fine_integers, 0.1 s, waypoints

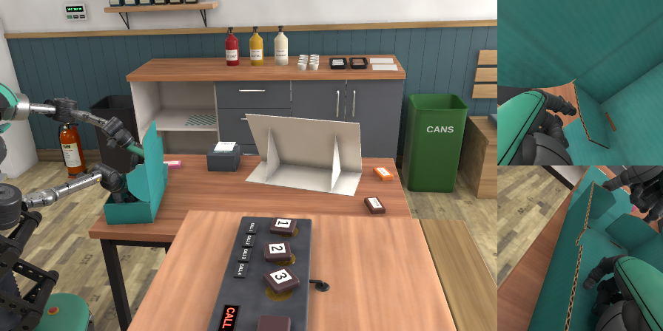R 501 -19 12, 1 -1 -100, 30 95 -1, 45, tips 16 7 118, 14 90 119, 6 43 74, -10 40 66, -21 39 60. L 556 170 52, -3 1 -100, -100 8 3, 71, tips 13 11 123, 16 -106 123, 6 -44 74, -10 -40 66, -21 -39 60. Base. Camera 831 -1431 814, 7 90 -43, 99 -10 -5
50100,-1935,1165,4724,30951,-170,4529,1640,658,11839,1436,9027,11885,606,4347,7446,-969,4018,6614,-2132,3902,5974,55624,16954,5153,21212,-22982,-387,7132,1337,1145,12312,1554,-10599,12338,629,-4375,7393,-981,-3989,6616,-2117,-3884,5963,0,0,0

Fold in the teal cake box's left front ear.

49964,-2121,-671,4679,31089,-233,3029,1346,900,11842,1531,8497,11974,607,4330,7380,-960,4066,6590,-2148,3970,5928,54832,14419,4896,21209,-22969,-407,7147,1538,1161,12336,1560,-10603,12337,630,-4384,7413,-987,-3985,6602,-2135,-3930,5931,-3,-17,-7
